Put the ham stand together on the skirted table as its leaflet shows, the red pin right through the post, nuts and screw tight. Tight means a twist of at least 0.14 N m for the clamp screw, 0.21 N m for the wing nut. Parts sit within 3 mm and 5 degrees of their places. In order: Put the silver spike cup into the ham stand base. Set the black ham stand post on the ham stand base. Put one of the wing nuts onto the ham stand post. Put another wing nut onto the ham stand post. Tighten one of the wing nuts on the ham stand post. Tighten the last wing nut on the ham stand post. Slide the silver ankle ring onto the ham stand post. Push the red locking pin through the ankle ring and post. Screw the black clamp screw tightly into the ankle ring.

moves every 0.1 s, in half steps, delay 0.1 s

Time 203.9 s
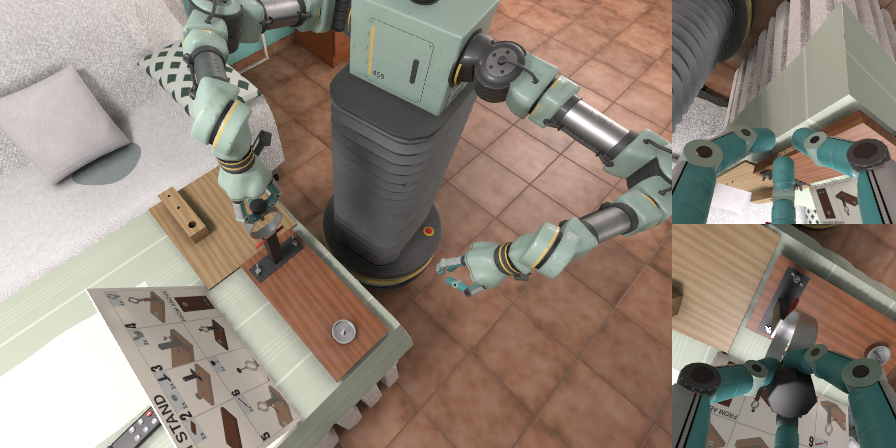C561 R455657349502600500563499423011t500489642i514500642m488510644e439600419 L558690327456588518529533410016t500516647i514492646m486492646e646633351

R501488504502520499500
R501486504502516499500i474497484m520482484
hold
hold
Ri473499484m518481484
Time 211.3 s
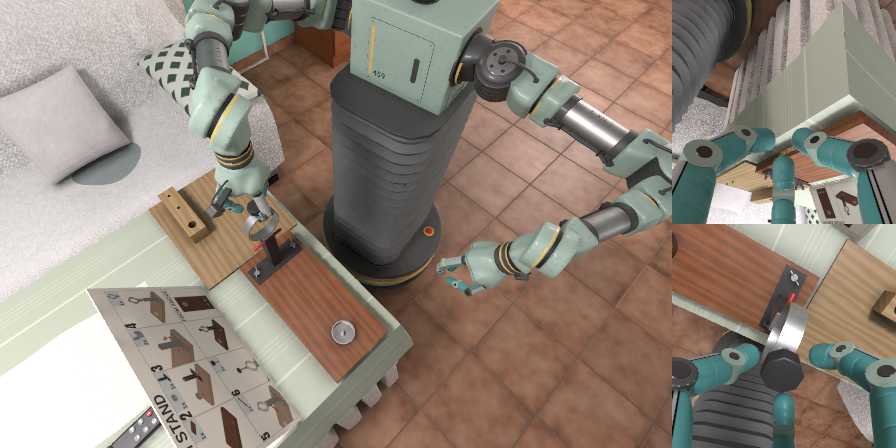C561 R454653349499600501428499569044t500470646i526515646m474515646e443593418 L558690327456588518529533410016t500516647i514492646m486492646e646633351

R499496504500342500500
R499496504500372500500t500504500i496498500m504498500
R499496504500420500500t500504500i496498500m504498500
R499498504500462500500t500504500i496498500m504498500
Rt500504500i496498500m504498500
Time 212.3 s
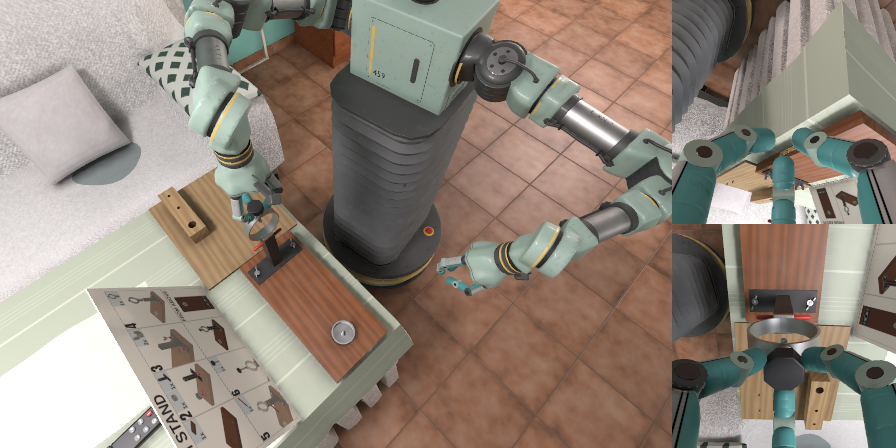C561 R454653349499600500403499475028t500477646i520512647m482510646e443592419 L558690327456588518529533410016t500516647i514492646m486492646e646633351

R501500502t500518492m521488488
Ri478487487
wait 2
R499500504500534500500
R499500504500566500500
R499500504500592500500t500518492i476486486m522487487
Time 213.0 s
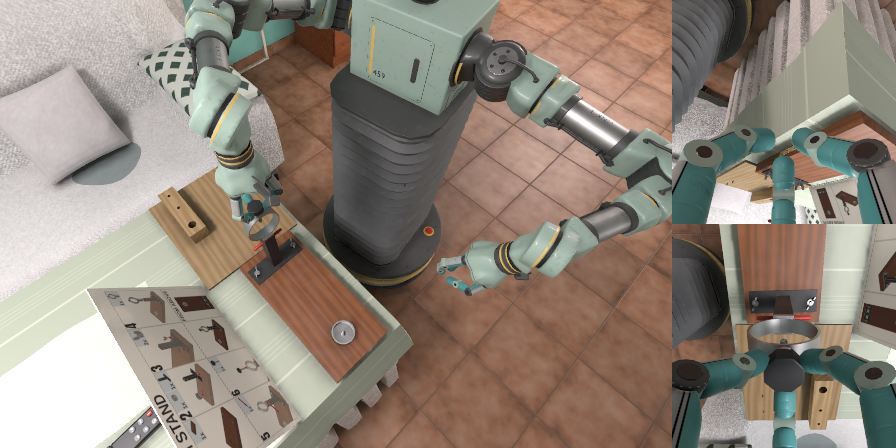C561 R454653349499600500401499483026t500478646i519511646m483511646e443592419 L558690327456588518529533410016t500516647i514492646m486492646e646633351

R500500502500602500500t500521490i472486483m523484484
R499498504500490500500t500523488i468487480m523480482
Ri467491481m521477482
Ri466493481m521475482
Ri468491482
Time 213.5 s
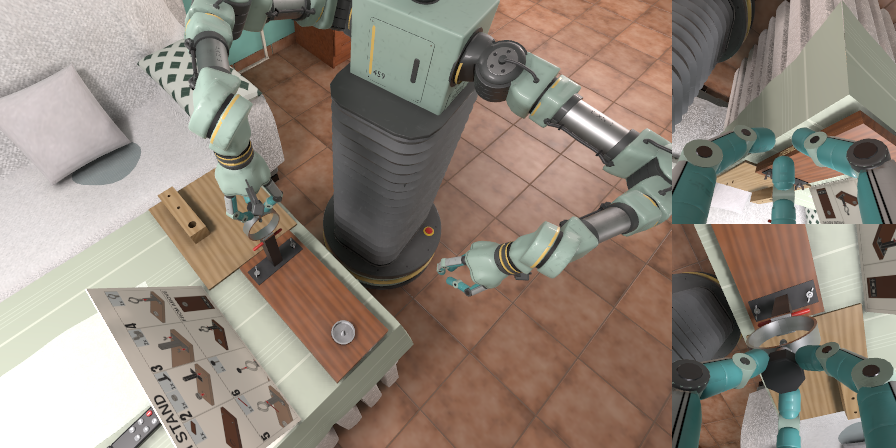C561 R454653348499600500400499504026t500478646i519508645m484513645e443593419 L558690327456588518529533410016t500516647i514492646m486492646e646633351

hold
R501498504500500500500t500524487m526477480
R501498504500506500500
R499498504500514500500
R499498504498518500500
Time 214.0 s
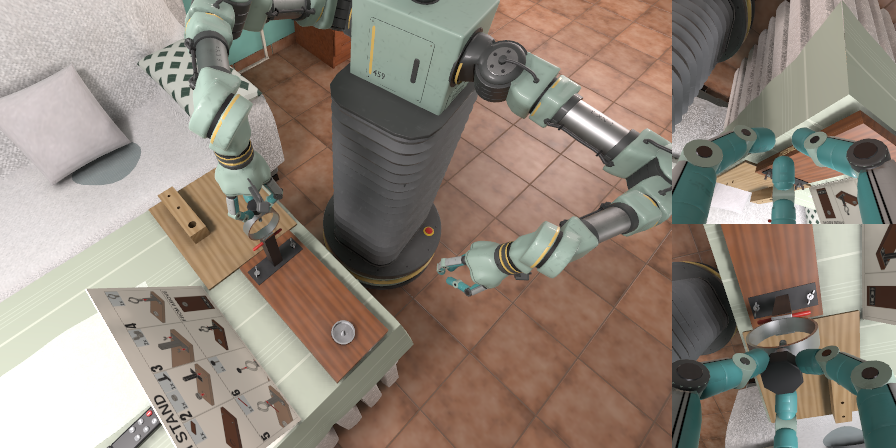C561 R454653349499600501400499499026t500478646i517509645m482512646e444592419 L558690327456588518529533410016t500516647i514492646m486492646e646633351

R499498504498522500500
R501498504498522500500i469491481m525475479
R501498504500522500500
R499498504500496500500i468493481m525473479
hold
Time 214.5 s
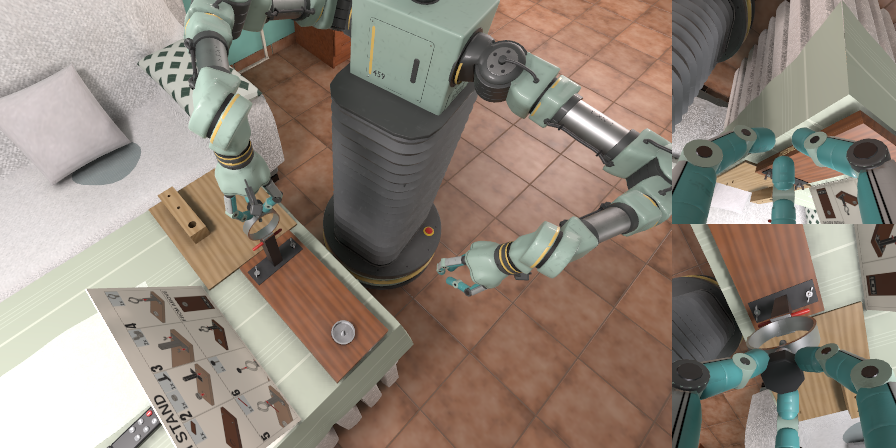C561 R454653348499600500401499511026t500478646i519508645m484513646e443592419 L558690327456588518529533410016t500516647i514492646m486492646e646633351

hold
Ri468494482m523473480
hold
Rt500515493i482493491m518486489
Rt500503499i496499499m503497499
Rt500499500i501501500m499500500
Rt500498500i501502500m498501500
Rt500497500i502502500m497501500
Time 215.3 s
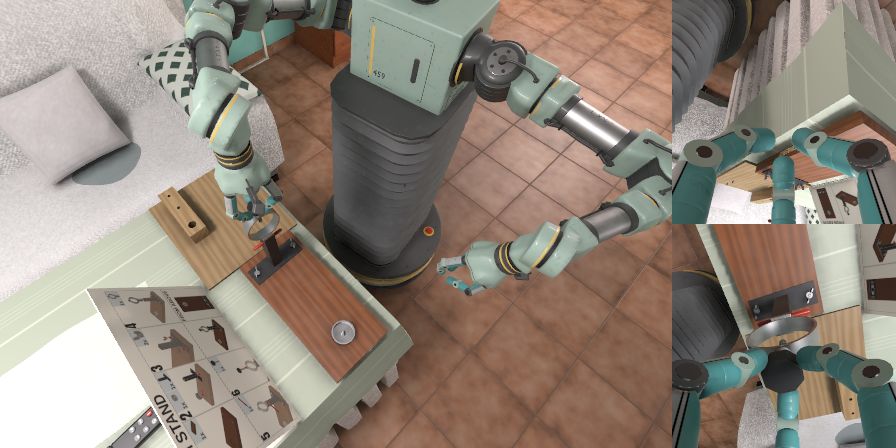C561 R454653348499600500400499506029t500477646i520508646m483514646e444592419 L558690327456588518529533410016t500516647i514492646m486492646e646633351

Rt500494500i505504500m494502500
Rt500492500i508506500m492502500
R501496504t500495500i506506500
Ri503504500m495500500
hold
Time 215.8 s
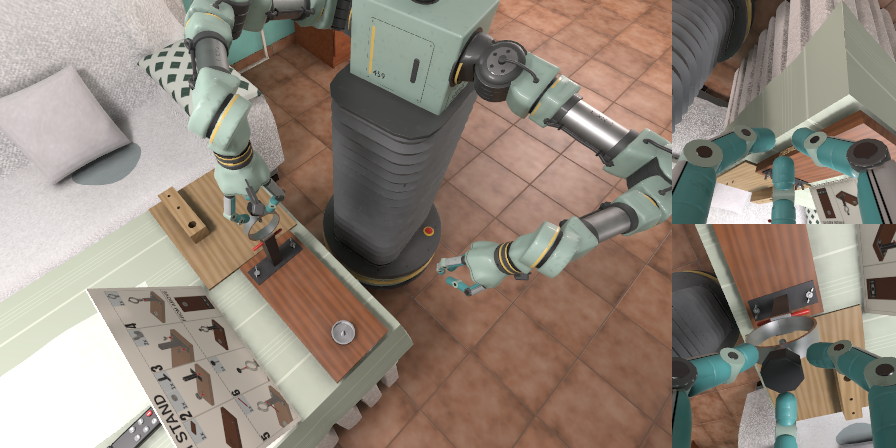C561 R454653349499600500400499507045t500468646i527514646m475516646e443592419 L558690327456588518529533410016t500516647i514492646m486492646e646633351

hold
hold
R495468511
R488442524500504500500
R469436556500518500500
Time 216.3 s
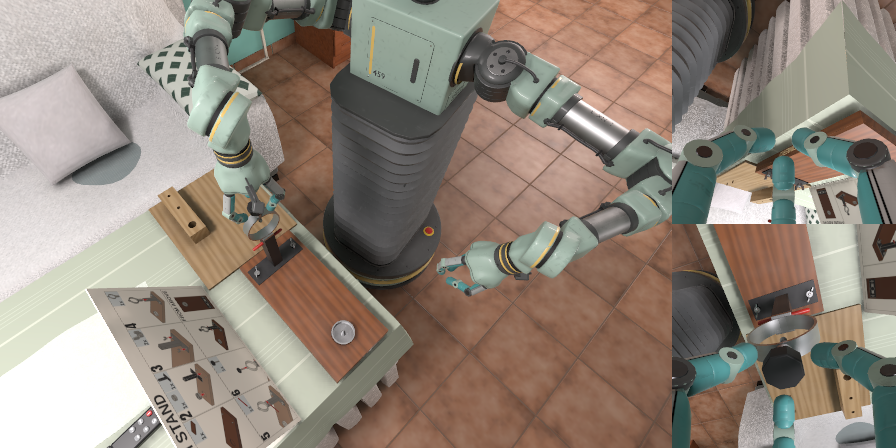C561 R454651349499600500400499507047t500468646i528516646m472516646e444592419 L558690327456588518529533410016t500516647i514492646m486492646e646633351

R453454589500534500500
R436478614498546500500
R429494624498550500500
R429502626500552500500
R434504622500550500500
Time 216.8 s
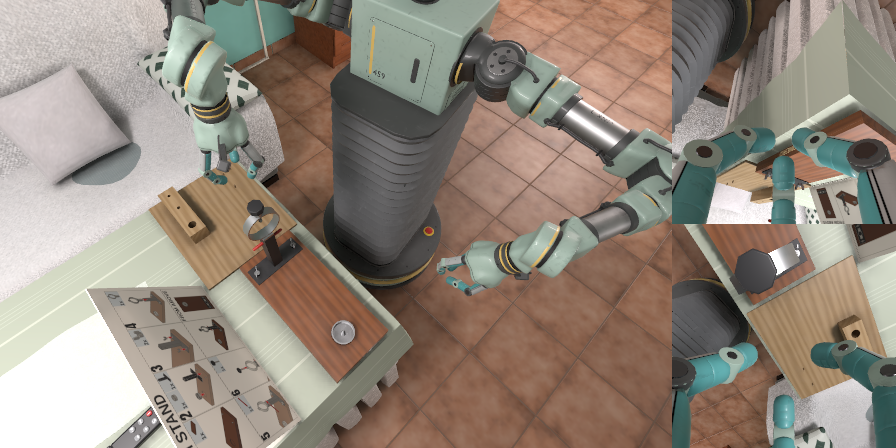C561 R443644367499600500405499532047t500468646i528516646m472516646e432585435 L558690327456588518529533410016t500516647i514492646m486492646e646633351

R441504609500546500500
R452504593500538500500
R467502564502526500500
hold
hold
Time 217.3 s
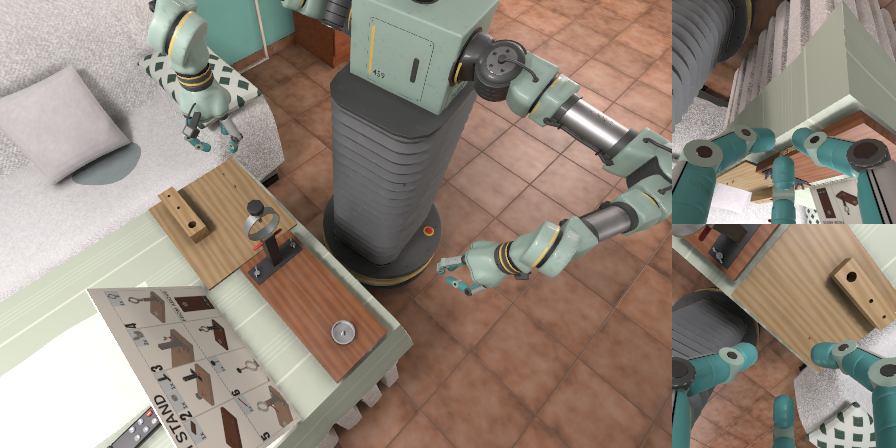C561 R433645386499600500417499556048t500468646i528516646m472516646e421586455 L558690327456588518529533410016t500516647i514492646m486492646e646633351

R497498505500502500500
R499498504
hold
hold
hold
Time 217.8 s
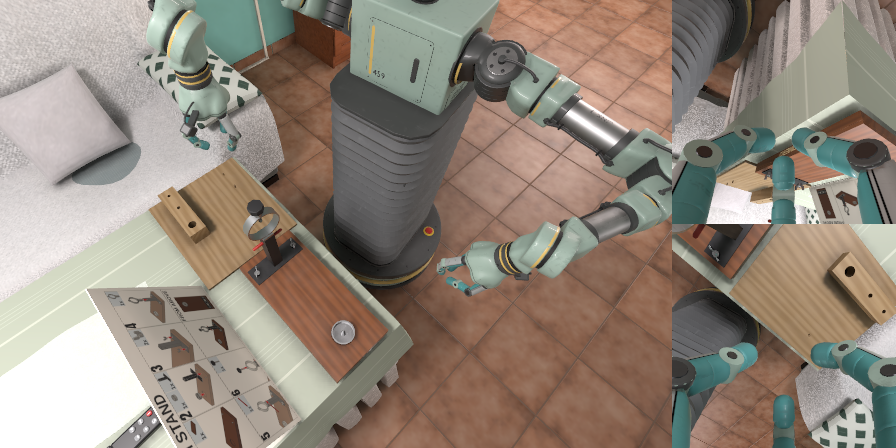C561 R432646387499600500418499557048t500468646i528516646m472516646e421586456 L558690327456588518529533410016t500516647i514492646m486492646e646633351

hold
hold
hold
hold
hold
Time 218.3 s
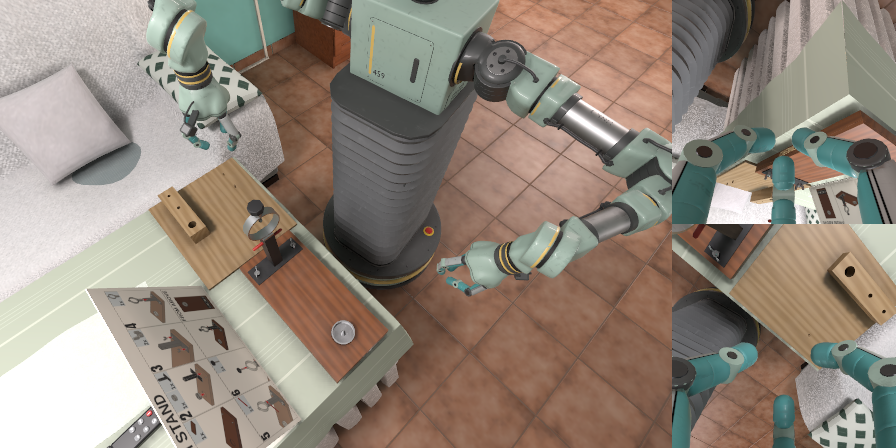C561 R432646387499600500418499557048t500468646i528516646m472516646e421586456 L558690327456588518529533410016t500516647i514492646m486492646e646633351

hold
hold
hold
hold
hold
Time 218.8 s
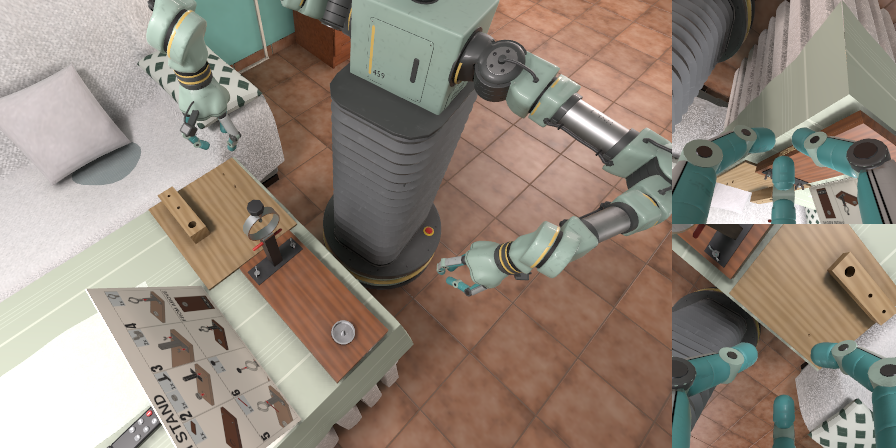C561 R432646387499600500418499557048t500468646i528516646m472516646e421586456 L558690327456588518529533410016t500516647i514492646m486492646e646633351

done
